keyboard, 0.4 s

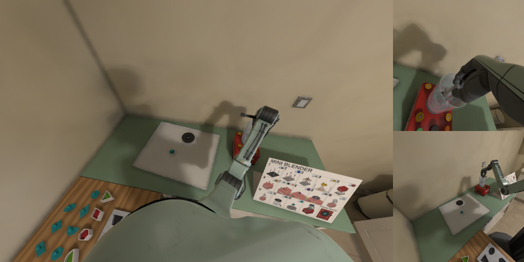R 362 597 556, 6 99 10, 51 -12 85, 10, tips 20 41 148, 30 71 149, 8 69 150, -13 52 67. Base. Head -29 49. Camera 893, 0 76 65, 100 0 0

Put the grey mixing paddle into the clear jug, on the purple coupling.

> f23 x10
